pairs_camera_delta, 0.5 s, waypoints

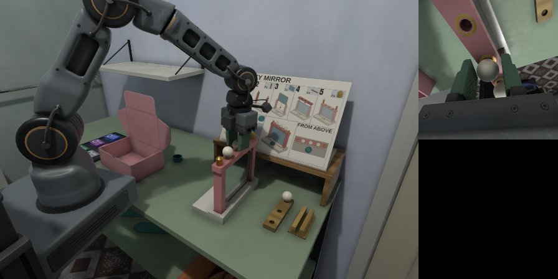R 85 10 710, 1 91 42, 63 32 -71, 37. Base. Camera 523, -1 -91 -42

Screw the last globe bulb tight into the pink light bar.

position x=+9 y=-34 z=-18 rotation rx=+0.2 ry=-6.7 rz=-3.6 grip=+8 | base forward=+0 left=+0 turn_left=+0.0
